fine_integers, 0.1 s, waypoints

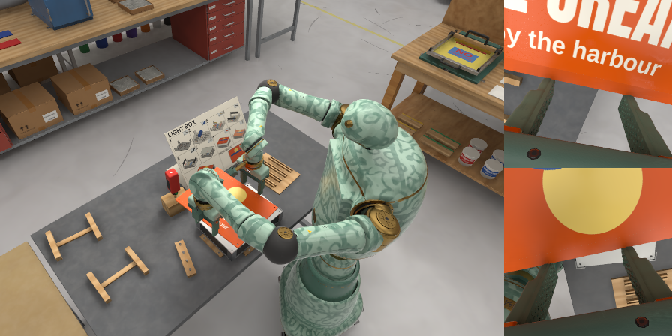R 402 -29 305, -3 -2 -100, 77 -63 -1, 66. L 550 150 307, 1 3 -100, -77 63 1, 66. Base. Camera 450 813 1305, -3 -68 -73, -100 -1 5
40153,-2857,30501,28349,13434,-504,6639,54997,14969,30654,-13373,28180,342,6629,0,0,0

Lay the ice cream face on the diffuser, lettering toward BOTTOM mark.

40119,-2216,30831,28353,13602,21,6642,54314,14561,30822,-13534,28421,98,6563,-842,567,52
